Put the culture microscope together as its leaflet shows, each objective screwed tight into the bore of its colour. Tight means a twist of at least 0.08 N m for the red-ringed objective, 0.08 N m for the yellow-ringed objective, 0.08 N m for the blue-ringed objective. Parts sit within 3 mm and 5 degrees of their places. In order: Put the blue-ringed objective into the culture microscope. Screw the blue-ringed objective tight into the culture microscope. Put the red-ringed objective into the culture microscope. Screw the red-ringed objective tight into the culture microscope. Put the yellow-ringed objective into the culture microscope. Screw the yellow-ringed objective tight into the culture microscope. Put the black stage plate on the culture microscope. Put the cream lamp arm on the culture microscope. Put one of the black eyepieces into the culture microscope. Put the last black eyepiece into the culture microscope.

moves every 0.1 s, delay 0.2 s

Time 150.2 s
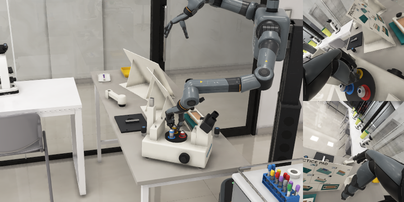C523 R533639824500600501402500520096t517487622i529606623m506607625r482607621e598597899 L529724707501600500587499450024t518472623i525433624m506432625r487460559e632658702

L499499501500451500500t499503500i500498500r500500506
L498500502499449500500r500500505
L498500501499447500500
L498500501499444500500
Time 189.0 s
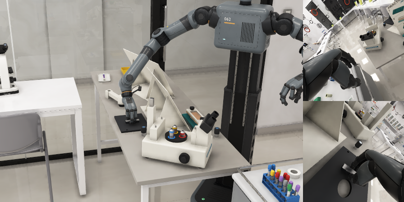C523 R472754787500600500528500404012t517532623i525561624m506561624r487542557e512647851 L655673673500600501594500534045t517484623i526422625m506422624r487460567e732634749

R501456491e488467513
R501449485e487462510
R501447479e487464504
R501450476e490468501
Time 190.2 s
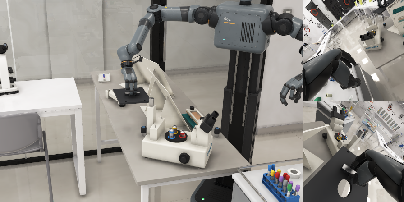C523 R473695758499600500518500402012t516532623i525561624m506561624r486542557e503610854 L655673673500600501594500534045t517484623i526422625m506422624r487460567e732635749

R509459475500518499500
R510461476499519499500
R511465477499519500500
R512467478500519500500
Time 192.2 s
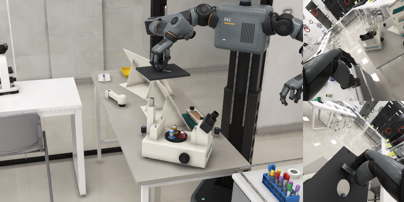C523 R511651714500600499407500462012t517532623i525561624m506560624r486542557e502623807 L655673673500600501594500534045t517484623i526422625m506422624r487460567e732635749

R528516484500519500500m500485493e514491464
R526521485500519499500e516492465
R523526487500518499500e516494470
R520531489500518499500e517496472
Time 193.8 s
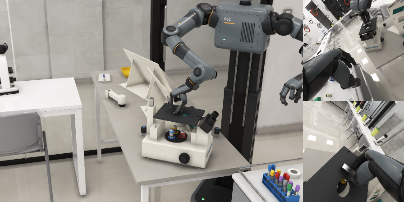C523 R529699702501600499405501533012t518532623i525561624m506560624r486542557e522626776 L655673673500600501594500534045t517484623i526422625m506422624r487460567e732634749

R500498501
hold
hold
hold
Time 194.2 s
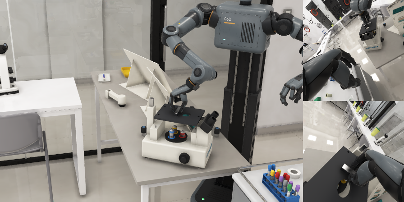C523 R529699702501600499405501533012t517532623i525560625m506560624r486542557e522627776 L655673673500600501594500534045t517484623i526422625m506422624r487460567e732634749

hold
hold
hold
R501497501
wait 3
R497503501
R494508502499499499500
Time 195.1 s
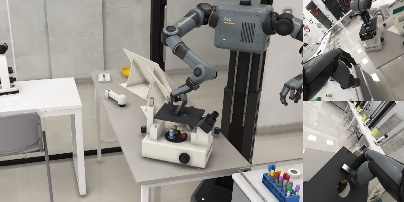C523 R530699702501600499405501532012t517532623i525560625m506560624r486542557e522627776 L655673673500600501594500534045t517484623i526422625m506422624r487460567e732634749

R493511502
R492511502499499500500
R495512502
R498511501499499500500
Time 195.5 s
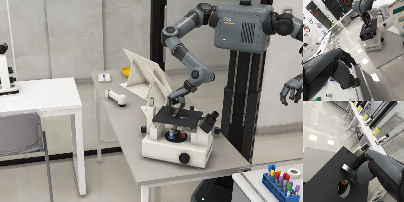C523 R527704702501600498405502531012t517532623i525560625m506560624r486542557e522629777 L655673673500600501594500534045t517484623i526422625m506422624r487460567e732634749

R500508500
R500503501
R501500501
R500499501
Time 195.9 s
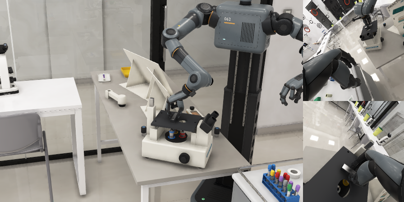C523 R526708702501600498405502530012t517532623i525560625m506560624r486542557e522631777 L655673673500600501594500534045t517484623i526422625m506422624r487460567e732634749

R500499500
hold
hold
hold
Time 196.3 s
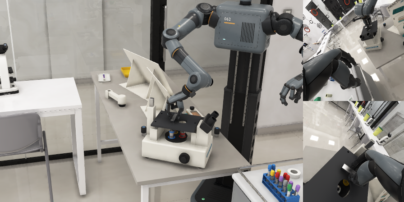C523 R526709702501600498405502530012t517532623i525560625m506560624r486542557e522631777 L655673673500600501594500534045t517484623i526422625m506422624r487460567e732634749

R501499501
R501502500500500501500
R501503500
R501503501
R500503501
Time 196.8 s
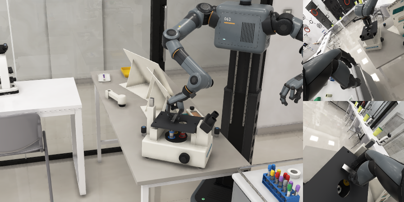C523 R526710702500600498405501530012t517532623i525560625m506560624r486542557e523632777 L655673673500600501594500534045t517484623i526422625m506422624r487460567e732634749

R500504501
R500505501
R500506501
R501504501
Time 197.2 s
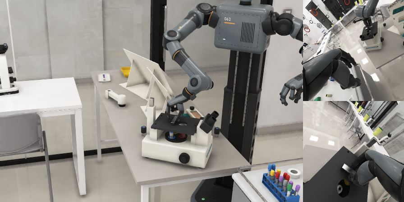C523 R526713702500600498405501530012t517532623i525560625m506560624r486542557e524633777 L655673673500600501594500534045t517484623i526422625m506422624r487460567e732634749

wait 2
R500499500t502517494i499490496m500493497
R500498500t499500500i500499500m500499500
Rt500499500i500501500m500501500
R500498500t500499500i500502500m500502500
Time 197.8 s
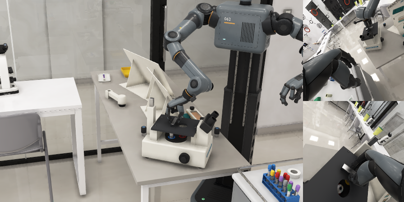C523 R526714702500600498405501530013t517531623i525561625m506561624r486542557e525634777 L655673673500600501594500534045t517484623i526422625m506422624r487460567e732634749

R500497500t500499500i500502500
R500494501t500498500i500502500m500502500e497493499
R500485501t500493500i501507500m500507500r500499504
R499474500t500497500i500503500m500503500r500499505
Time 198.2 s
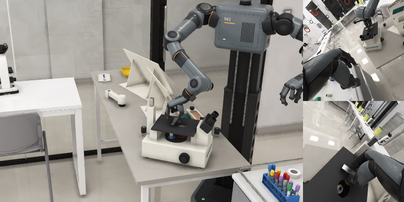C523 R526713702500600498405501530018t516529623i525563625m506563624r486542557e524632777 L655673673500600501594500534045t517484623i526422625m506422624r487460567e732634749

R496462500500499500500t500494500i501507500m500508500r500498506
R492454502500497500500t500491500i501510500m500511500r500499505
R485451503500495500500i501510500r500499505e481473510
R477453504501494500500
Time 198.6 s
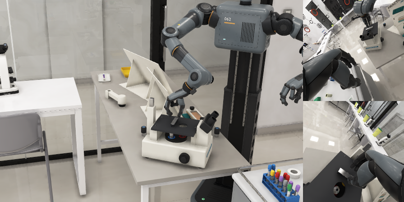C523 R525697702500600497404501528033t516522623i526571625m506572625r487540563e518625779 L655673673500600501594500534045t517484623i526422625m506422624r487460567e732634749

R469459505501492500500
R463465506500490500500r500500501
R456474508500489500500
R451482510501489500500
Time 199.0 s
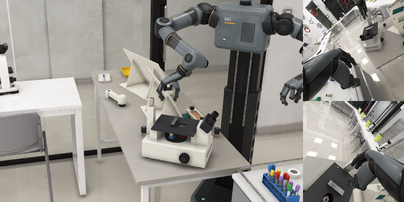C523 R514681704500600498402501519045t516516623i526578625m506578625r487540566e510615787 L655673673499600501594500534045t517484623i526422625m506422624r487460567e732634749

R449491512501488500500e484487531
R448497514500487500500e485488531
R449502516500487501500e488490532
R450505517499487501500
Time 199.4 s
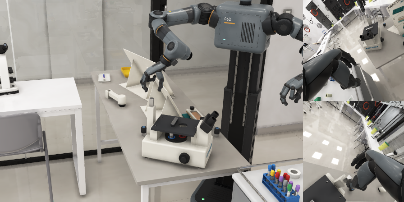C523 R493674709501600499400501501046t516516623i526578625m506578625r487540567e503609800 L655673673500600501594500534045t517484623i526422625m506422624r487460567e732635749

R450509518499487500500
R451512520500487500500
R452513521500487501500
R453515522500487501500
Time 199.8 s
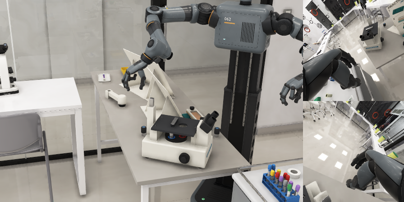C523 R469678718501600499402501479046t516516623i526578625m506578625r487540567e499608813 L655673673500600500594500534045t517484623i526422625m506422624r487460567e732634749

R455518524500487500500e497498519
R457520526499488500500
R459520527499489500500
R461522530500490500500
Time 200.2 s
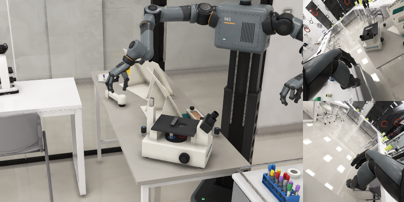C523 R449685728500600500408500460046t516516623i526578625m506578625r487540567e498607821 L655673673500600501594500534045t517484623i526422625m506422624r487460567e732634749

R462522532500491500500
R464523532500492500500
R466523534499493501500
R469524536499495501500
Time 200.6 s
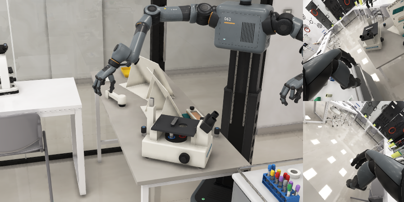C523 R433695742501600500415501447046t516516623i526578625m506578625r487540567e498610826 L655673673500600500594500534045t517484623i526422625m506422624r487460567e732634749

R472524539500498500500e500507502
R476524541
R478523542
R481524545
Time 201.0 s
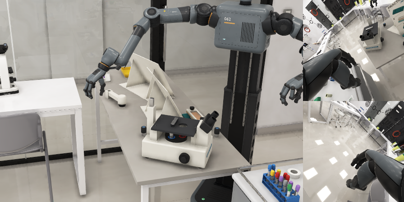C523 R421705758501600500418500443046t516516623i526578625m506578625r487540567e498614827 L655673673500600500594500534045t517484623i526422625m506422624r487460567e732634749

R484522546
R488521548
R492520549
R496519549
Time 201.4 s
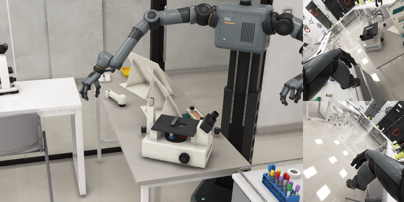C523 R415714776501600500418500443046t516516623i526578625m506578625r487540567e499619831 L655673673500600501594500534045t517484623i526422625m506422624r487460567e732634749

R500518550
R504517550
R507515551
R510514551500499500500
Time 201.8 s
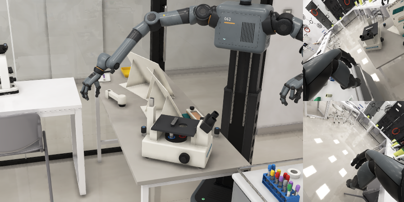C523 R414722797500600500417500444046t516516623i526578625m506578625r487540567e500622841 L655673673500600501594500534045t517484623i526422625m506422624r487460567e732634749

R513512550
R516511550
R519510549
R521508548
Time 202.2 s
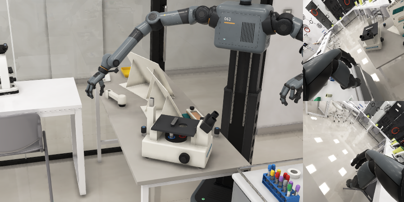C523 R419728819500600500418500443046t516516623i526578625m506578625r487540567e504623854 L655673673500600501594500534045t517484623i526422625m506422624r487460567e732634749

R523506547e513494530
R526506547
R528506546
R529505546
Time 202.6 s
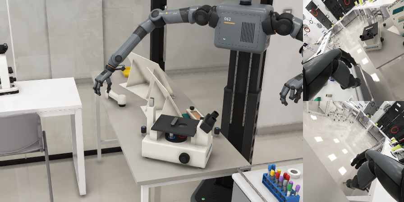C523 R430731842500600500418500443046t516516623i526578625m506578625r487540567e510620868 L655673673500600501594500534045t517484623i526422625m506422624r487460567e732634749

R529505544
R526506539
R518509525
R508510511
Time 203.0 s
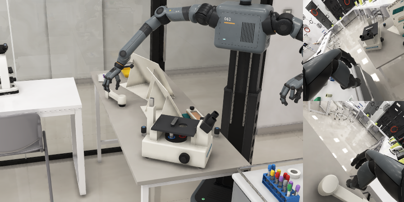C523 R442734861500600500418500443046t516516623i526578625m506578625r487540567e520620881 L655673673500600501594500534045t517484623i526422625m506422624r487460567e732634749

R502508503
R501505501500500500500
hold
hold
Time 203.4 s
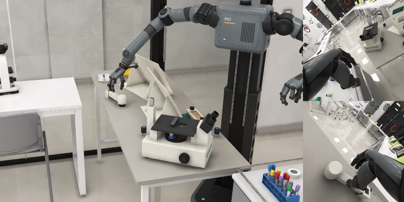C523 R444737864500600500418500443046t516516623i526578625m506578625r487540567e522624883 L655673673500600501594500534045t517484623i526422625m506422624r487460567e732634749

hold
R501506501
R501514501500499500500t501501500i500499500
R501518501m500499500
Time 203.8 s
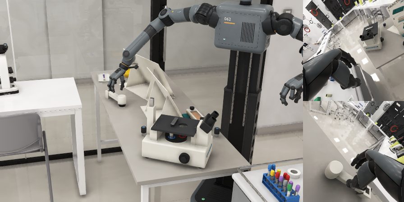C523 R445737864500600500418500443046t516516623i526578625m506578625r487540567e523625883 L655673673500600500594500534045t517484623i526422625m506422624r487460567e732634749

R501519501500499500500t500503500i500497500m500497500
R501519501t500503500i500498500m500498500
R501518500t501511499i500494499m500495499r500500498
R500513500t500503500i500496500m500496500r500500501
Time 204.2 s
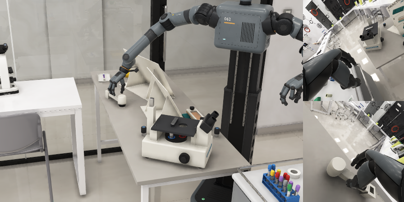C523 R445746864501600500419500442042t517518623i526576625m506576624r487540567e524634881 L655673673500600500594500534045t517484623i526422625m506422624r487460567e732634749

R500509500t500506499i500495499m500496499r500500499
Rt501515497i499491499m500491498r500500498
R500501500t500500501i500499500m500499500r500500501
R500500500t500505500i500497500m500498500r500500498
